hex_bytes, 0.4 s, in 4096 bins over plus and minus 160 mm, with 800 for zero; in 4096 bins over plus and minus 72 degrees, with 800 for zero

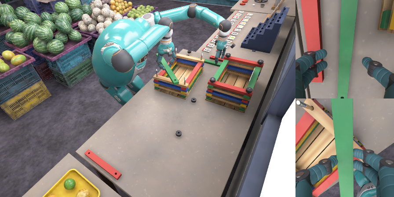R 45 598 873, -1 100 0, -96 -1 -27, 22, tips 0 -19 144, 12 20 146, -12 20 146. L 421 735 1101, 0 100 1, -58 1 -81, 62, tips 0 40 145, 12 -39 147, -12 -39 147. Base. Camera 1585, -7 69 72, 99 10 0

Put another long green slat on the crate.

58D66E7FD802810A67F11800800800800800800800800800800800800800800800825800800800800800800800800800800800800
